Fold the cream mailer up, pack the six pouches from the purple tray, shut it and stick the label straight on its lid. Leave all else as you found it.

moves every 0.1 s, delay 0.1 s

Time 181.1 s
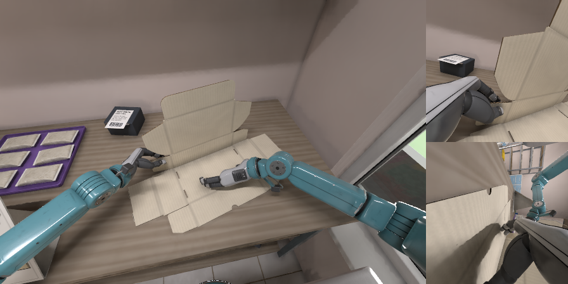C548 R508637336465570563411497454096t515475616i521618617m504619618e599594274 L458625341576558530539497408000t513454622i520444625m505442624e392592243 E489548

L502504500493482493500
L502504500493482494500e525520491
L503504500494482495500e526518494
Rt511508503i502499500 L503504500495481497500e530518495
L504503499495480498500e534518496
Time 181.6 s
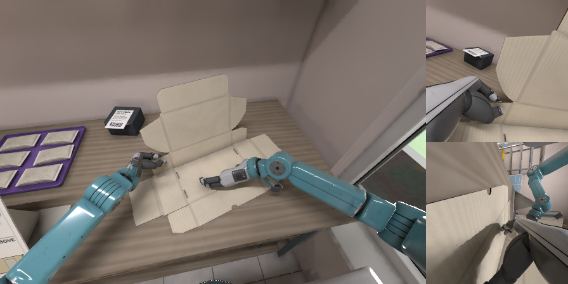C548 R508637336465570563411497454096t515475616i521618617m504619618e599594274 L458625341569555548565482426000t513454622i520444625m505442624e404603238 E489548

L504503500495480498500e535516499
L504503500496480498500
L505503500496480499500
L506503501496480499500e533507507
Ri502499501 L505503501496481498500e523502513
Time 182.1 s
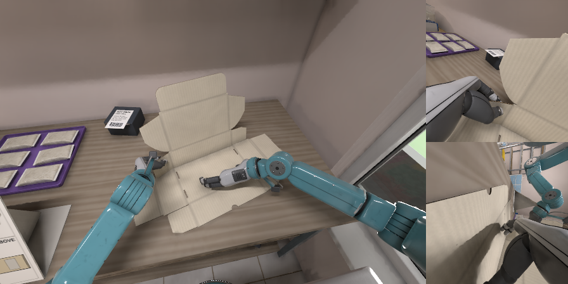C548 R508637336465570563411497454096t515475616i521618616m504619618e599594274 L459624341549558565587477456000t513454622i520444625m506441624e421610237 E489548

L504503501497488499500t508470483m499514494e512500511
Le503499505
L499504503499505498500
Rt511507504 L497506505500513496500e484498494
L496506505500516495500
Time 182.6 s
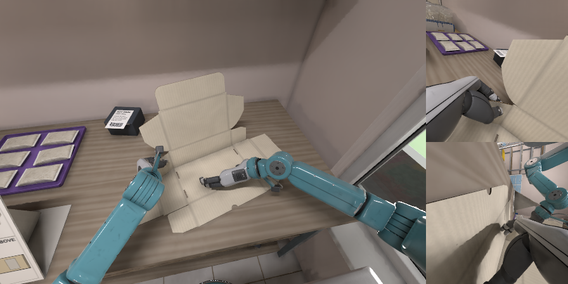C548 R508637336465570563411497454096t515475616i521618617m504619618e599594275 L459624342545559567589474464000t512454622i520444625m504440625e425610241 E489548

L496506504500517495500
Ri502500500 L496506505500517495500
Rt510508503i502501500 L496506505500517495500
L497506505499517495500
Rt509509503 L497506504499516495500
